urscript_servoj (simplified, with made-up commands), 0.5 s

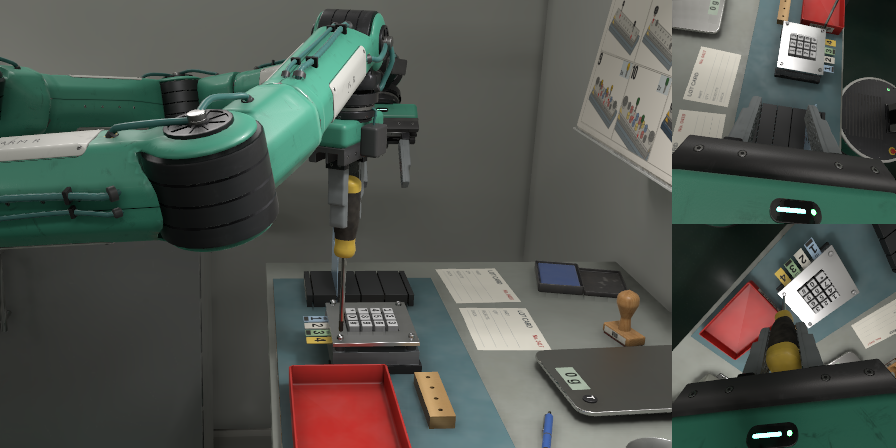R joints 98 20 -81 87 96 -102 -80, 603 -38 223, 1 -2 -100, 52 85 -1, 29. L joints 78 45 -62 77 115 -84 -59, 689 224 197, -1 -70 -72, -100 1 0, 52. Torso joints 490. Base. Camera 485 -1105 559, 10 95 -31, 100 -9 3
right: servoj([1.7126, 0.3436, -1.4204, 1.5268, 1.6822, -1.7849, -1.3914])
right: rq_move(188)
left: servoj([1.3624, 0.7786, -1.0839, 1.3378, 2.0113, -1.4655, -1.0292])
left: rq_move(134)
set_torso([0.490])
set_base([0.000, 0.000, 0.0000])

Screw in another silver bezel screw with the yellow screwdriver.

right: servoj([1.6831, 0.3443, -1.3762, 1.5276, 1.6590, -1.8019, -2.5477])
right: rq_move(210)
left: servoj([1.3644, 0.7784, -1.0834, 1.3373, 2.0119, -1.4673, -1.0279])
set_torso([0.489])
